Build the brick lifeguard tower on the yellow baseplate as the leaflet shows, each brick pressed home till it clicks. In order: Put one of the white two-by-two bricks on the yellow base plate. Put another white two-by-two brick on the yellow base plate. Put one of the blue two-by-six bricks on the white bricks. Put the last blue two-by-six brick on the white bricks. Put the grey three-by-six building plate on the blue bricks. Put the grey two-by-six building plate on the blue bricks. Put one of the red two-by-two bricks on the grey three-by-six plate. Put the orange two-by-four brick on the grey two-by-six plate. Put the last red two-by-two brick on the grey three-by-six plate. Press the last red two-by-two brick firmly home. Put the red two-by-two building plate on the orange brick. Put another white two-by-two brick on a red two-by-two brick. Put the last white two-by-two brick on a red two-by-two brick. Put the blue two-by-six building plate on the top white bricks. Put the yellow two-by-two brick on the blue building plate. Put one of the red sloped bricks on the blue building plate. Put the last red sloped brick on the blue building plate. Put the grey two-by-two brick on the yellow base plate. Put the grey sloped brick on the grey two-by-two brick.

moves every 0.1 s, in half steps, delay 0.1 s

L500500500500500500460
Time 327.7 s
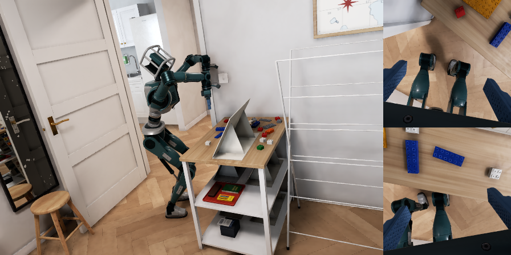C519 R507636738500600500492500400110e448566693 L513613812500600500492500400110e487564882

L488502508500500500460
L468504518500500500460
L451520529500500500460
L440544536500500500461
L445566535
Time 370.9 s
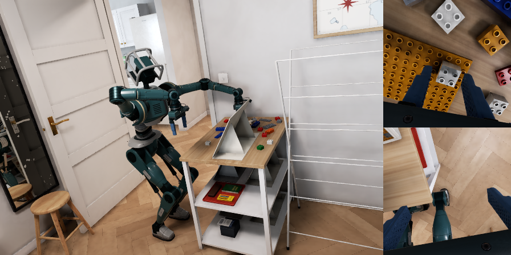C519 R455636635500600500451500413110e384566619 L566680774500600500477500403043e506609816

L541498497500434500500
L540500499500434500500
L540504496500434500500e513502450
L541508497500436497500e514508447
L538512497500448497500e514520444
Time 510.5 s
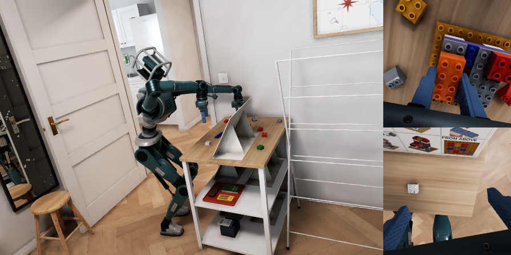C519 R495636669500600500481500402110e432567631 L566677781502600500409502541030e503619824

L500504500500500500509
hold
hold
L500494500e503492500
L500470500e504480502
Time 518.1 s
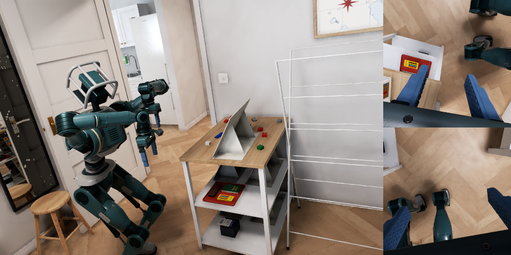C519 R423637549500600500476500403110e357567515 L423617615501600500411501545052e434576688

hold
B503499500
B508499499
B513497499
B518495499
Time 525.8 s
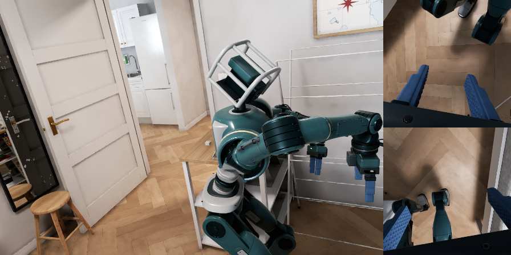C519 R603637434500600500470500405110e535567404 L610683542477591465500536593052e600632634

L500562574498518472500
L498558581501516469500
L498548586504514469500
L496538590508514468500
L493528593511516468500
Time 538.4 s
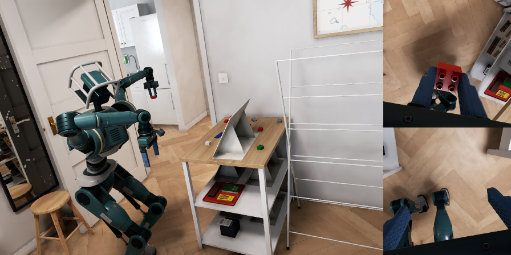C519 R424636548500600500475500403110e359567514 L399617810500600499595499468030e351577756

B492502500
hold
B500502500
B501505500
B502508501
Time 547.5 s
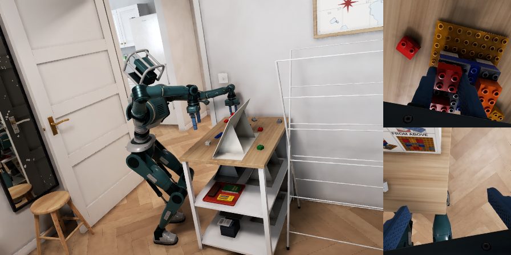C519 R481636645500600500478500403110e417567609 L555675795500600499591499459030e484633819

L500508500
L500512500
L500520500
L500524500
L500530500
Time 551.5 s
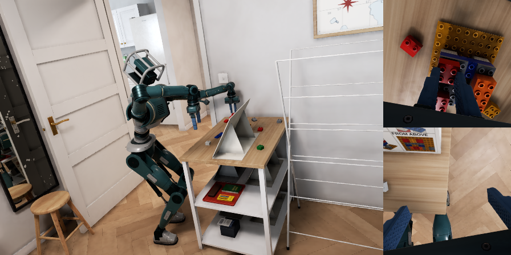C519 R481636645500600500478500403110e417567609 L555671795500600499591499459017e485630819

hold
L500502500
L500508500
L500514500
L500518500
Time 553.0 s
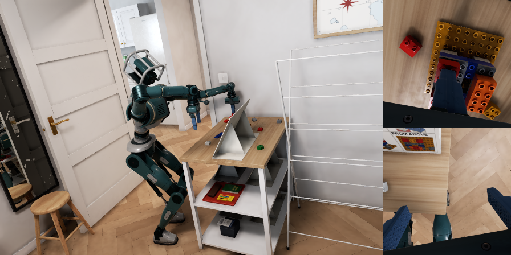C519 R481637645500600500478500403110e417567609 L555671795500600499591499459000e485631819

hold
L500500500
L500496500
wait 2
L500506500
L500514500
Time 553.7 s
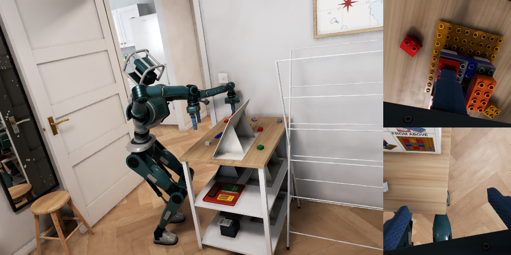C519 R481636645500600500478500403110e417567609 L555671795500600499591499459000e485630819

L500520500
L500528500
L500536500
L500544500
hold
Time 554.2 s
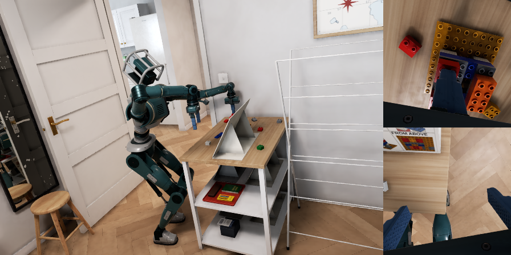C519 R481636645500600500478500403110e417567609 L555671795501600499591498459000e485631819

L500542500
L500526500
L500512500
L500508500
hold
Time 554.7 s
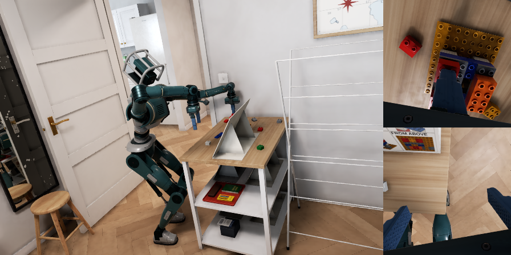C519 R481637645500600500478500403110e417567609 L555671795500600499591499459000e485630819

hold
hold
L500502500
L500496500
hold
hold
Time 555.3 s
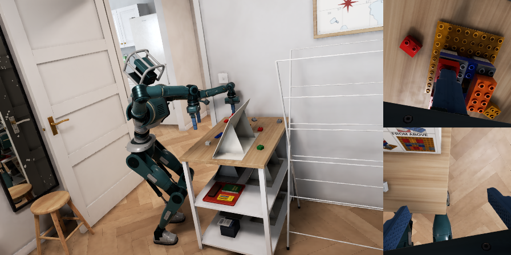C519 R481636645500600500478500403110e417567609 L555671795500600499591500459000e485630819

L500506500e500510494
L500514500e499512496
L499520499
L499528499
L499536499
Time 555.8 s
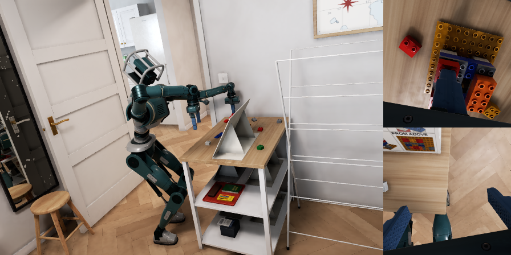C519 R481636645500600500478500403110e417567609 L555671795501600499591498459000e485631819

L499544499
hold
L499542499
L499526499
L499512499
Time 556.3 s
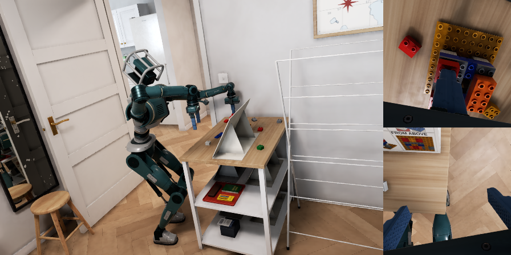C519 R481636645500600500478500403110e417567609 L555671795501600499591498459000e485631819

L499508499
hold
hold
hold
L499498499
L499492499
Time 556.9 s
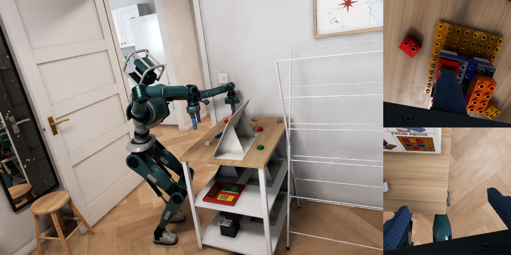C519 R481636645500600500478500403110e417567609 L555671795501600499591499459000e485631819

L500490500
L500494500501500499540
L501500499501500499540
L501502499500500500540
hold
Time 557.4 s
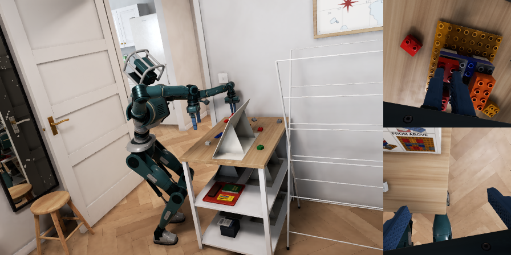C519 R481636645500600500478500403110e417567609 L555670795501600500591499459016e485630819

hold
hold
hold
hold
L500502500
L500516500
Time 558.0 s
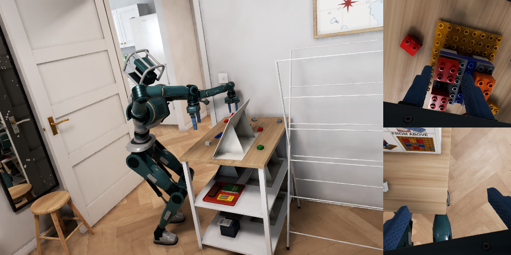C519 R481636645500600500478500403110e417567609 L555670794501600499591499459043e485630819

L499528501
L499528501
L500520500
L499510499
L499504499
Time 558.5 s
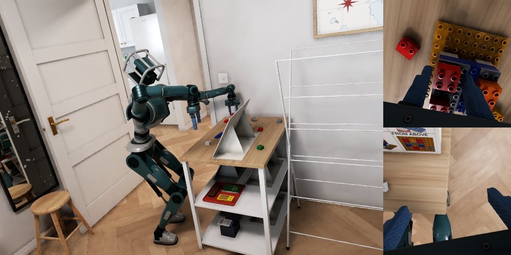C519 R481636645500600500478500403110e417567609 L555676795500600499591499459043e484632819

L500502500
L501502501500500500460
L500500500500500500460
L500500500500500500460
L500500500
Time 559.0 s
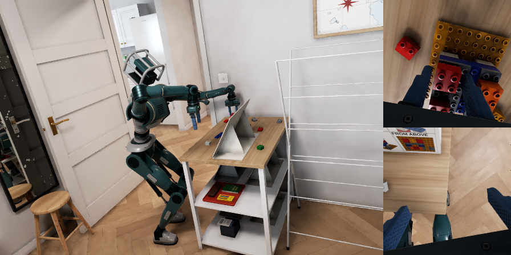C519 R481636645500600500478500403110e417567609 L555676794501600499591499459043e484633819

hold
L500500500500500500467
hold
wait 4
L500498500
L501498501
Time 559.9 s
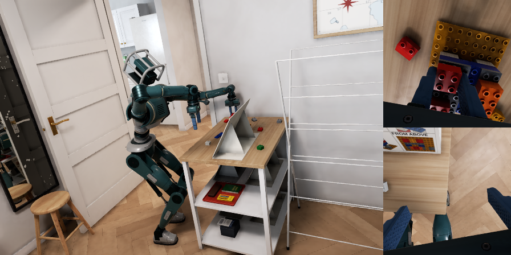C519 R481636645500600500478500403110e417567609 L555676795500600499591499459030e484633819

L503500503
L501502501
L500502500
L500502503
hold
L499502501
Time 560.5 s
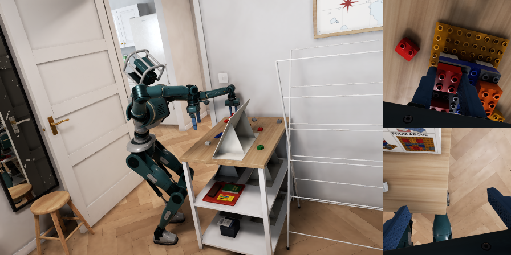C519 R481636645500600500478500403110e417567609 L555676795501600499591499459030e484632819

L497502500
L497502497
L499502496
L503502497
L504502499
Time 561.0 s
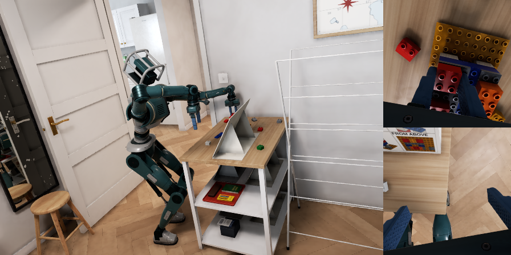C519 R481636645500600500478500403110e417567609 L555676795501600500591499459030e484633819

L503504500
L499506501
L499514501
L499520501
L499524501
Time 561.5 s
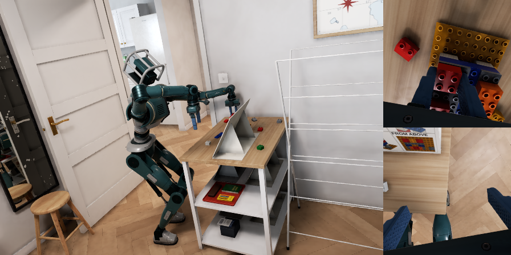C519 R481636645500600500478500403110e417567609 L555676795501600499591499459030e484633819

L499526501
hold
hold
L499514501
L499506501
L499504501
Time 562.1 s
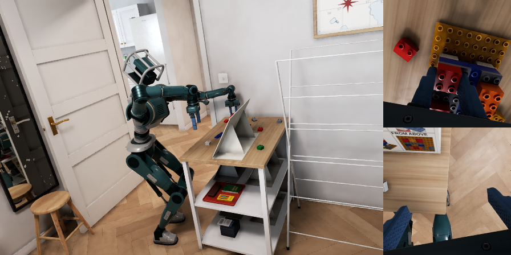C519 R481637645500600500478500403110e417567609 L555677795501600499591499459030e484633819

hold
hold
hold
L499504501500500500513
hold
hold
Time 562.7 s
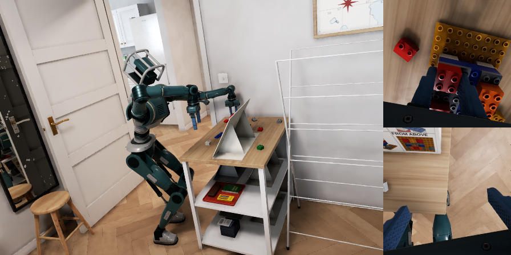C519 R481636645500600500478500403110e417567609 L555677795501600499591499459036e484633819

hold
L500488500501498501500
L500464500501496501500
L502448493500482500509
L504452483499462499500
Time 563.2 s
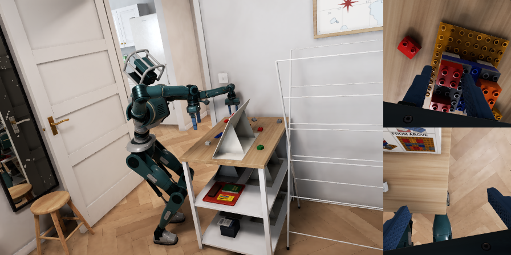C519 R481636645500600500478500403110e417567609 L555672795500600500592500462043e485632819

L504466472500446500500
L504474463500434500500e512504472
L502482460500430500500
L503490462500430500500
L506492465500430500500e509492481
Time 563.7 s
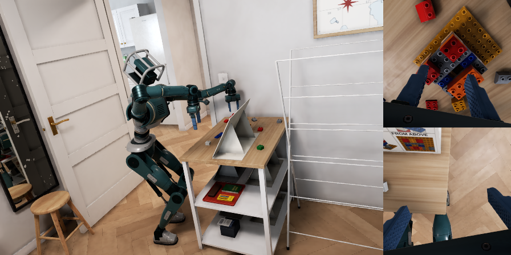C519 R481636645500600500478500403110e417567609 L556664786501600499598499518052e488630814

L504496466500428500500e508492485
L501496466499428499500e508502482
L503498468499428499500e506504480
L503500468500428500500e506496483
L503502470500430500500e506496483
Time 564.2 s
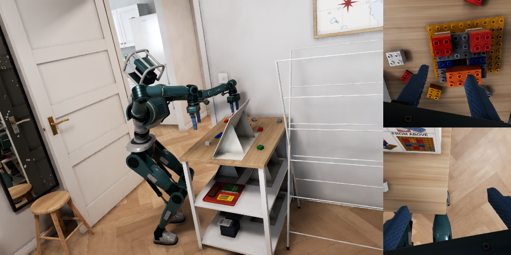C519 R481636645500600500478500403110e417567609 L557663777501600499565500576052e490630808

L503502470499430499500
L503504470499428499500
L503506470500428500500
L503506470499428501500
L503506473499428501500
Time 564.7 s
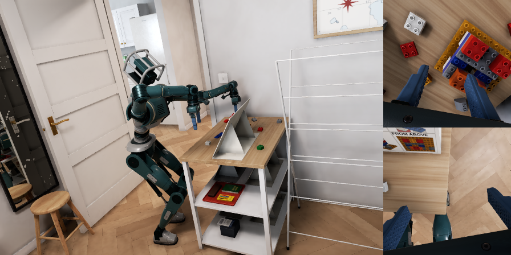C519 R481636645500600500478500403110e417567609 L557664769502600499503501600052e492630803

L503506473500428500500e505498482
L501508472500430500500
L503510470500428500500
L503512470500428500500
L501514472500430500500
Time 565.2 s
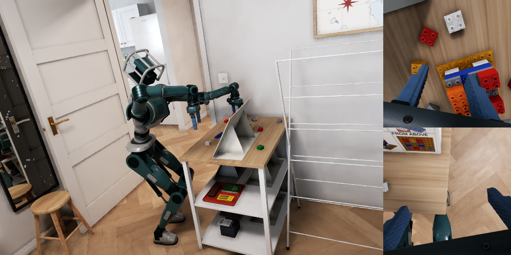C519 R481636645500600500478500403110e417567609 L558666761501600500439501579052e493631796

L501516472500430500500
L503518473500428500500
L503522473500428500500e501504480
L501526472500428500500e501504480
L501528475500428500500
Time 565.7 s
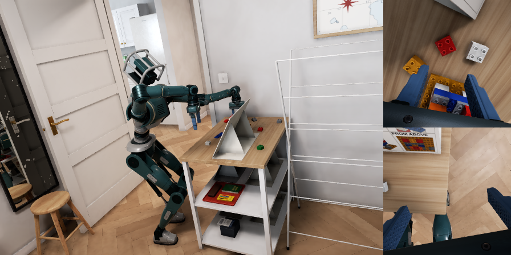C519 R481637645500600500478500403110e417567609 L558672753501600500403501524052e493633789

L501536477500430500500
L504542483500436500500
L500542489500446500500
L500532494499462499500
L500514497499482499500
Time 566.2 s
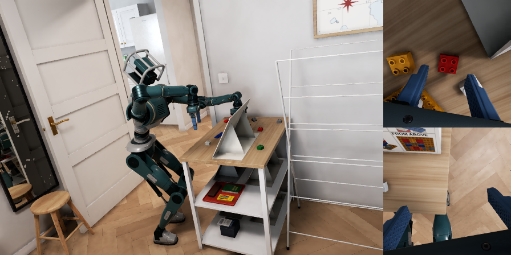C519 R481636645500600500478500403110e417567609 L558682748500600500406500466052e492636783

hold
hold
hold
L500518500501502501500
L500534500
L499536499
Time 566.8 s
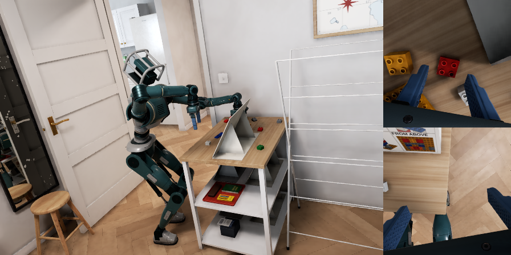C519 R481636645500600500478500403110e417567609 L558684748500600500407500462052e492637783

L500528500
L500518500
L500510500500502500460
L500504500500500500460
L500502500500500500460
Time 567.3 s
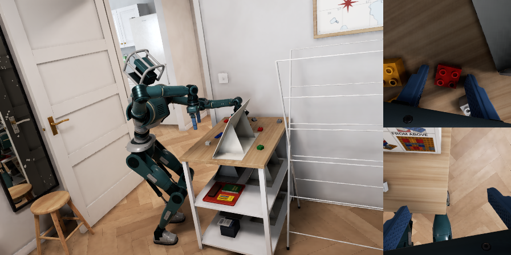C519 R481636645500600500478500403110e417567609 L558691748500600500407500463048e491639782

L500500500500500500461
hold
hold
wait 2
L500494500
L499470501500506500500
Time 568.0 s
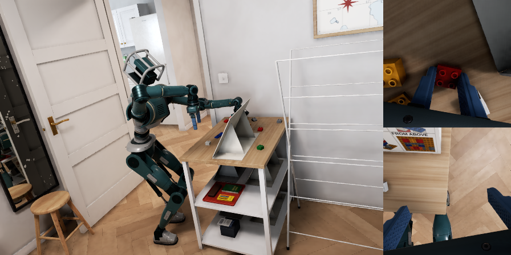C519 R481636645500600500478500403110e417567609 L558691748500600500407500463031e491639782

L501444504500514500500
L505422517499526499500
L507410531500538500500
L512416551500548500500
L516428570500554500500
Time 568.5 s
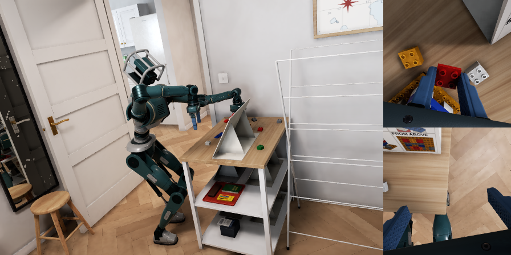C519 R481636645500600500478500403110e417567609 L560672753501600500401501486031e493634786

L519454586500554500500
L523476593500552500500
L522502586500544500500
L518522573501536499500
L511534547501524499500
